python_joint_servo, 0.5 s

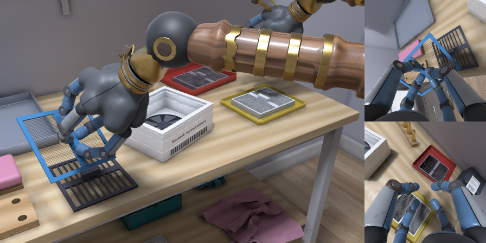R joints 17 -19 -15 109 2 -50 101, 576 -202 146, 65 5 -76, -19 -96 -23, 49, tips 0 -34 179, 35 0 179, 0 35 179, -35 0 179. L joints 26 -14 -5 106 1 -48 68, 598 417 160, 66 22 -72, 7 -97 -23, 6, tips 0 11 178, 26 0 178, 0 -14 178, -27 0 178. Torso joints 606. Base. Camera 59 787 544, 53 -69 -49, -79 -62 0
right.servo_j([0.290, -0.338, -0.255, 1.907, 0.026, -0.870, 1.755])
right.gripper.move(0.049)
right.move_thumb(0.000, -0.034, 0.179)
right.move_index(0.035, 0.000, 0.179)
right.move_middle(0.000, 0.035, 0.179)
right.move_ring(-0.035, 0.000, 0.179)
left.servo_j([0.447, -0.239, -0.091, 1.849, 0.010, -0.842, 1.183])
left.gripper.move(0.006)
left.move_thumb(0.000, 0.011, 0.178)
left.move_index(0.026, 0.000, 0.178)
left.move_middle(0.000, -0.014, 0.178)
left.move_ring(-0.027, 0.000, 0.178)
torso.move(0.606)
base.move(0.000, 0.000, 0.000)

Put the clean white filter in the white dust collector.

right.servo_j([0.297, -0.308, -0.283, 1.938, -0.018, -1.122, 1.802])
right.move_thumb(0.000, -0.035, 0.179)
right.move_middle(0.000, 0.034, 0.179)
left.gripper.move(0.000)
left.move_thumb(0.003, -0.006, 0.167)
left.move_index(-0.001, 0.000, 0.162)
left.move_middle(0.001, 0.015, 0.157)
left.move_ring(-0.002, -0.001, 0.165)
